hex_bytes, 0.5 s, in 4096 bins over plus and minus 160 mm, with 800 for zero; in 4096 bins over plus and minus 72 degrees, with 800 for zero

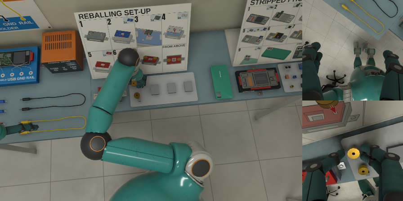R -78 962 362, -1 100 0, 99 1 -13, 31, tips 0 -25 145, 12 24 146, -12 24 146. L -414 713 81, 0 100 0, 81 0 58, 126, tips 0 75 145, 12 -74 147, -12 -74 147. Base. Camera 987, 0 96 28, 100 0 0

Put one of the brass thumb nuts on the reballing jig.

800800800800800800DA880085C7FE8007A08068007B5805800800800800800800000800800800800800800800800800800800800
